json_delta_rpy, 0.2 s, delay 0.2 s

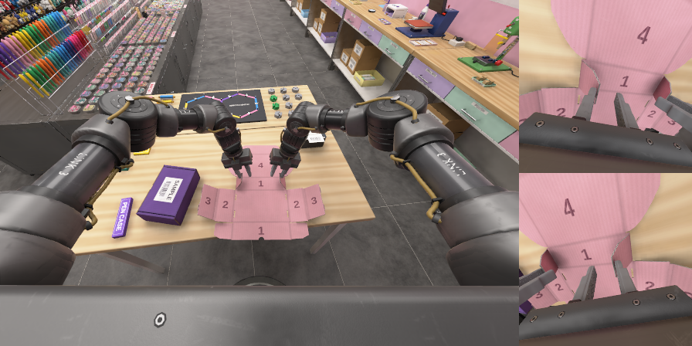R 579 -75 79, -8 23 -97, 0 -97 -23, 34. L 578 65 79, -9 -23 -97, 2 -97 23, 34. Base. Head 0 54. Camera 123 0 714, 59 0 -81, 0 -100 0

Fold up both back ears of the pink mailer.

{"right": {"position": {"x": 1.7, "y": -11.4, "z": -19.7}, "rotation": {"roll": -4.4, "pitch": 1.9, "yaw": 0.1}}, "left": {"position": {"x": 1.6, "y": 11.3, "z": -20.0}, "rotation": {"roll": 4.6, "pitch": 2.3, "yaw": -0.4}}}
